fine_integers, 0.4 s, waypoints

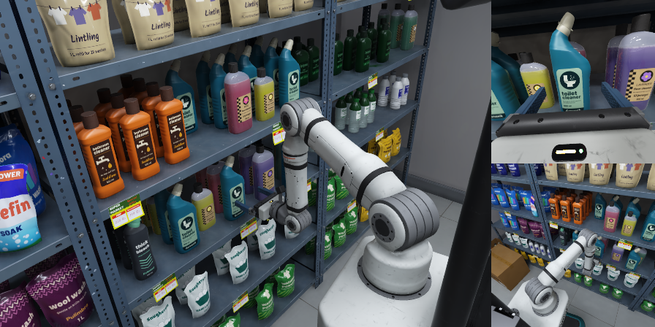R 634 -209 124, 99 -14 -1, -14 -99 0, 110. Base. Camera -80 721 921, 54 -69 -49, -81 -58 -6
63444,-20886,12384,21547,-1577,21424,10961,0,0,0

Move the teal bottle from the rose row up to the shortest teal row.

72457,-21904,12150,21549,-1579,21420,10961,14,0,0
